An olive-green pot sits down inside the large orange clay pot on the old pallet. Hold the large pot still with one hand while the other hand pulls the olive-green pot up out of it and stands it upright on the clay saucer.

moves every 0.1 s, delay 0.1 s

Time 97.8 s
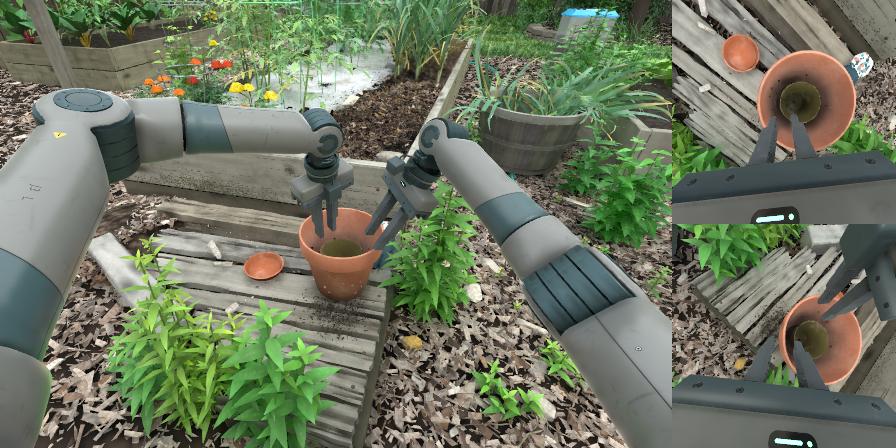C535 R524620400458591504465480592036e576575317 L497621411502598521580486558024e425539353

hold
L501498499
hold
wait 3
R493504498 L496508500
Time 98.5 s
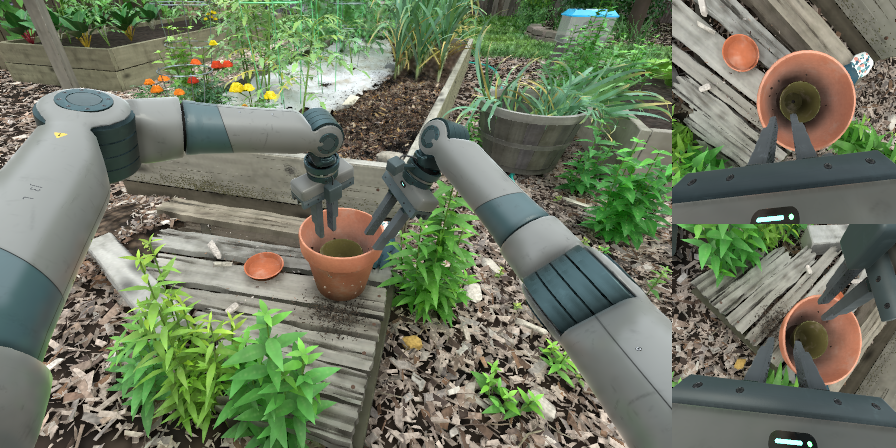C535 R524620400458591504465480592036e576575317 L497621411502598521580486558024e425539353

R486510498501500500500 L492519502
R481518498 L492534504
R481523499501499499500 L495541507
R483526500 L499544508
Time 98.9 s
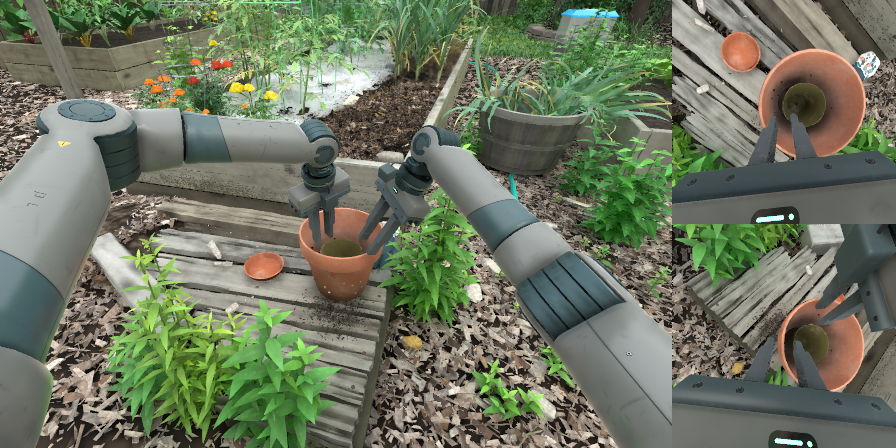C535 R520624400458591505465479591036e574578317 L495629412502598521580486558024e424543353

R486526500 L500543509
R489523500 L501540508
R490521500 L501536508e511523503
R491519500 L501532507e511518503
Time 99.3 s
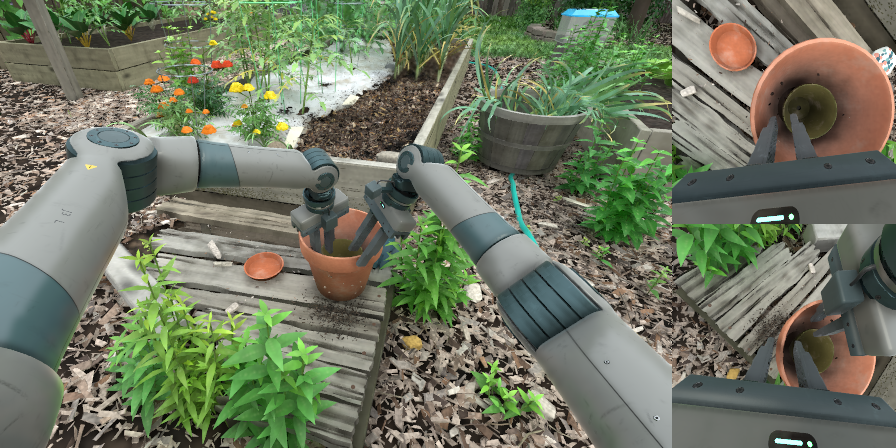C535 R515633400458591504464479591036e569581317 L495644415502598520580486558024e426552354

R492516501 L501529506
R494510500 L501525505
L500521504
L500512503
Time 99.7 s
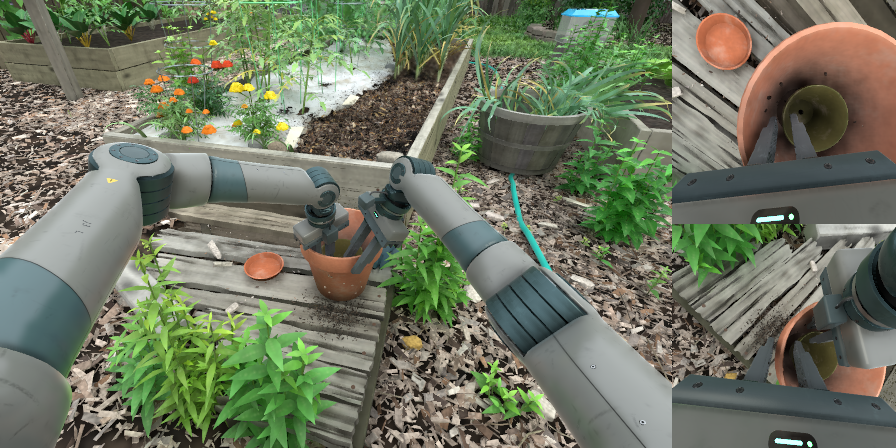C535 R512639400458591504464479591036e566583316 L495654417502598520580486558024e430558355

hold
R501499499 L500501500
hold
hold
R500499499500500500495 L500499500500500500495
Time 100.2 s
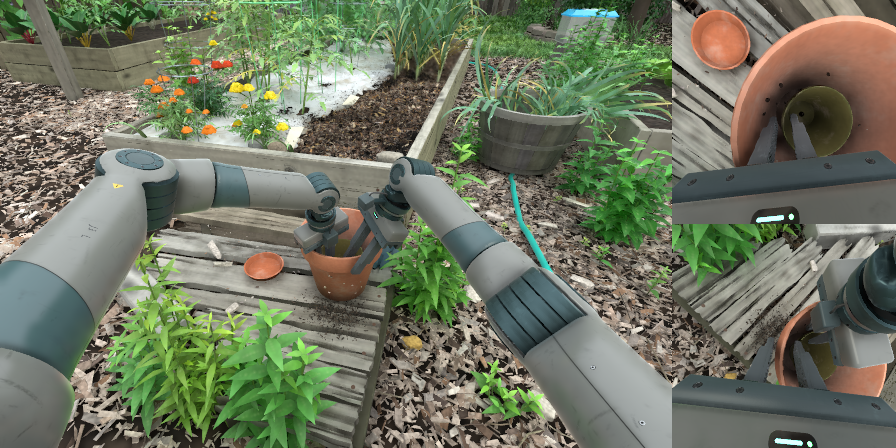C535 R512639400458591505464479591036e566583316 L495656418502598521580486558024e431560355

hold
R500498499500500500495 L500499500500500500495
L500498499500501500495
R500498499500500500495 L500498499500500500495
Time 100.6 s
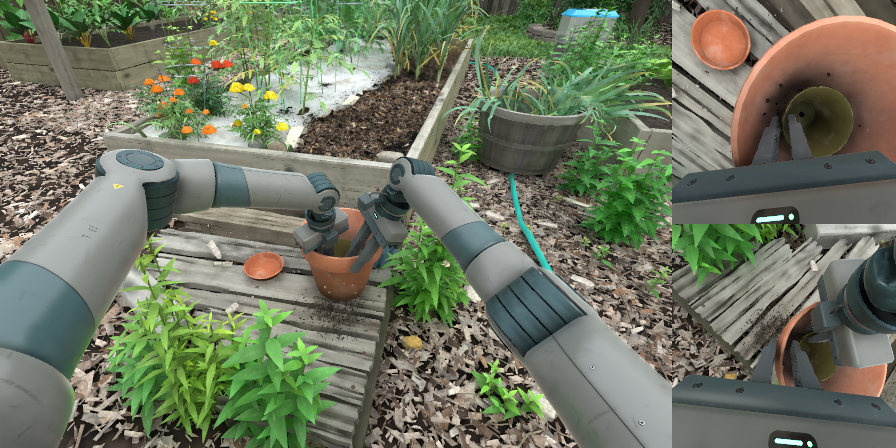C535 R512639400459591504464479591026e566583316 L495657418502598521580486558014e431560355

L500498499500500500495
R500499499500500500495
L500499500500500500497
R501499500500500500495
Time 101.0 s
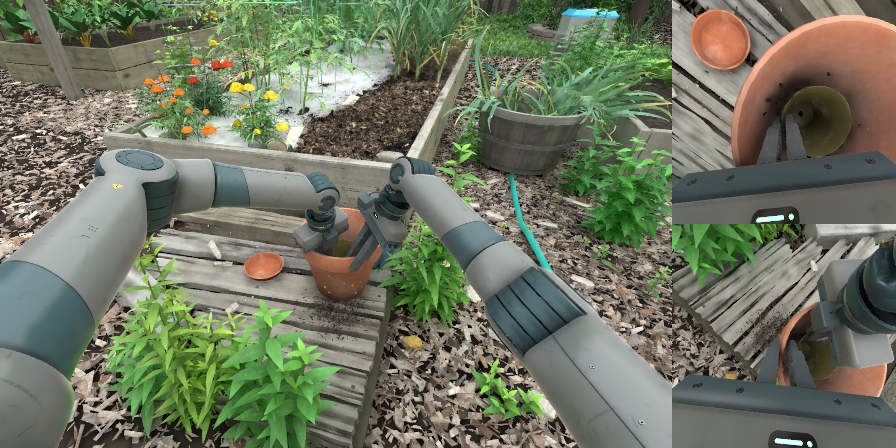C535 R512639400459591504464479591016e566583316 L496656418502598521580486558006e431560355

hold
R500499499500500501497 L498501499500500501500
R500499499
R500499498500500500500
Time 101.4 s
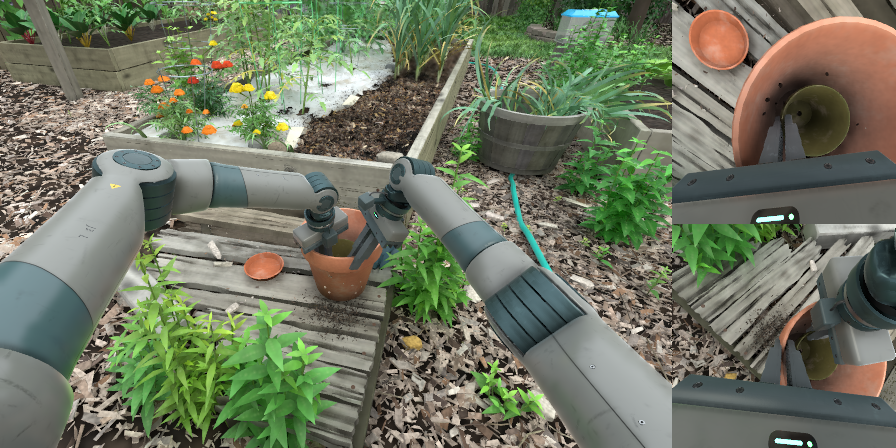C535 R512639400458591505465479591009e566583316 L496656418503598521580485558006e430560355

hold
R500499499500499500497 L498495500
L497485500
L495471501500500501500
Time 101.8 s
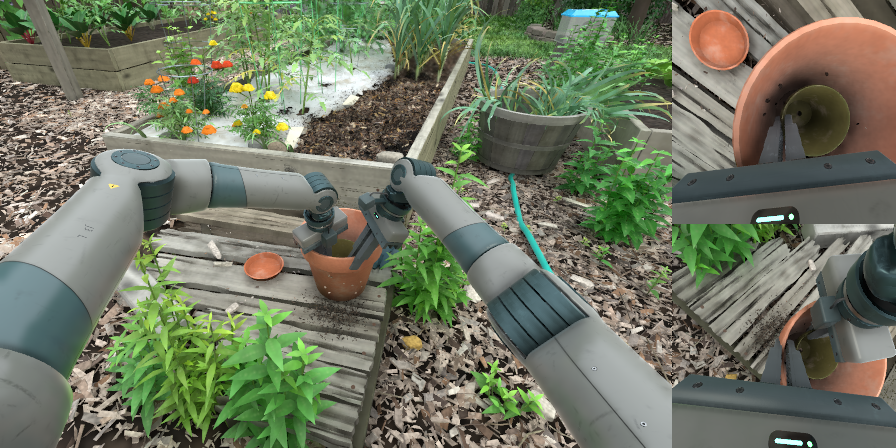C535 R512639400458591505466479592008e567584316 L495656418503598521580485558006e429560355

L495455503501500499500e490476498
L493443504
L492435504502500497500
L491432504502500497500
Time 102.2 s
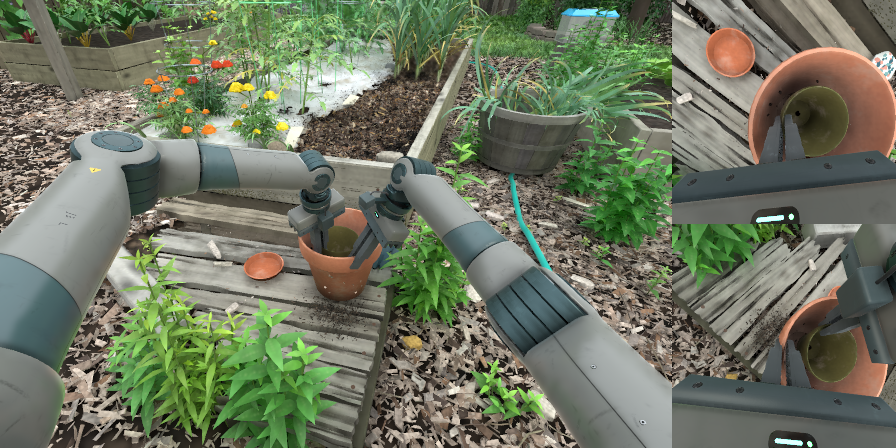C535 R512639400458591505466480592008e566583316 L493642419503598521580485558005e427553355

L490431504503500497500e481471493
L488433505e484470492
L484434505e486471492
L476440507e484475491
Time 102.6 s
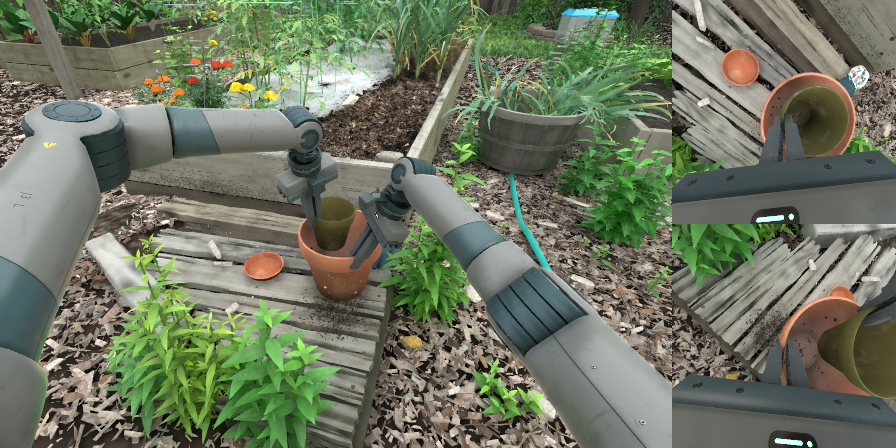C535 R512639400458591505466480592008e566583316 L489619420505597523580482557005e420543352

L464448509e479481490
L453460511e472489488
L444473513e469496488
L439486514e468502488
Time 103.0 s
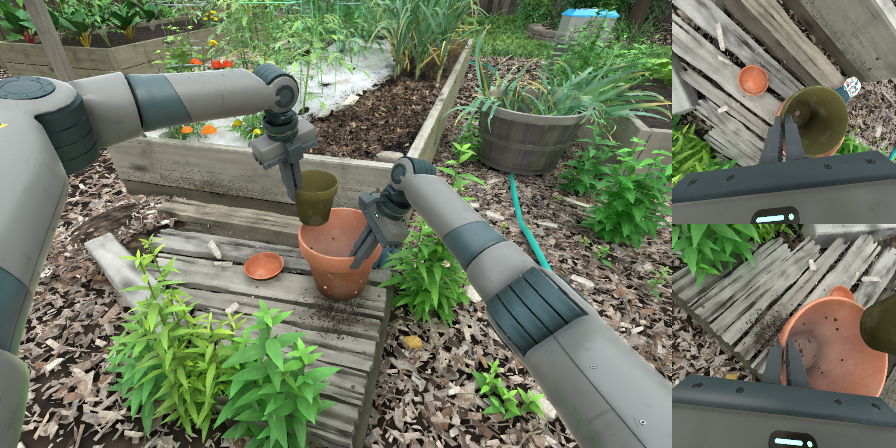C535 R513639400458591505466480592008e566583316 L477603423505597523580482557005e413535349

L438498514e469506488
L441512513e471512489
L447526512
L455540510
